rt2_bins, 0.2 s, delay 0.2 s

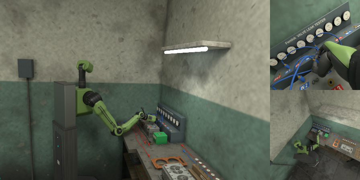R 711 -302 919, 80 38 -47, 43 -90 0, 2, tips 16 34 106, 19 57 109, 6 46 62, -10 44 55. Base. Camera -682 -1426 1513, 69 71 -16, 72 -69 5

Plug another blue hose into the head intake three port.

0 128 128 126 130 123 130 254 128 128 128 128 128 128 128 128 128 128 128 128 128 128 128
